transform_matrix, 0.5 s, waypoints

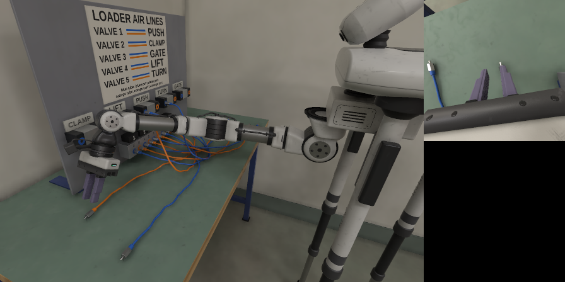R 815 441 74, 1 49 -87, 100 -3 -1, 22. Base. Camera 304 758 503, 36 -82 -44, -91 -41 2
matrix: 0.034 0.999 0.010 0.815 0.871 -0.035 0.491 0.441 0.491 -0.008 -0.871 0.074; gripper: 0.022
base: 0.000 0.000 0.000

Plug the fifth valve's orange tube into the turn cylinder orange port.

matrix: 0.030 1.000 0.007 0.830 0.871 -0.030 0.491 0.441 0.490 -0.008 -0.871 0.020; gripper: 0.025
